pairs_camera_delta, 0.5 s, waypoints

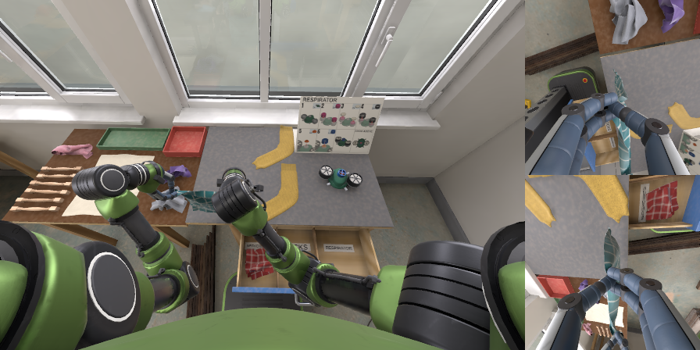R -104 65 629, -20 34 92, -1 94 -35, 0, tips 0 -4 146, 12 2 147, -12 1 147. L -314 61 640, 11 47 88, 28 -86 43, 0, tips 0 3 143, 12 -2 146, -12 2 146. Base. Head 0 57. Camera 1601, 0 -54 -84

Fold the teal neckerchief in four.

R: position x=-2 y=+35 z=-1 rotation rx=-1.7 ry=-0.2 rz=-0.4 grip=+1 thumb thumb_x=+0 thumb_y=+27 thumb_z=-17 index index_x=+0 index_y=-21 index_z=-12 middle middle_x=+0 middle_y=-21 middle_z=-12 | L: position x=-2 y=+35 z=+0 rotation rx=-6.1 ry=-4.0 rz=-10.5 thumb thumb_x=+0 thumb_y=-22 thumb_z=-14 index index_x=+0 index_y=+19 index_z=-10 middle middle_x=+0 middle_y=+18 middle_z=-10 | base forward=+0 left=+0 turn_left=+0.0
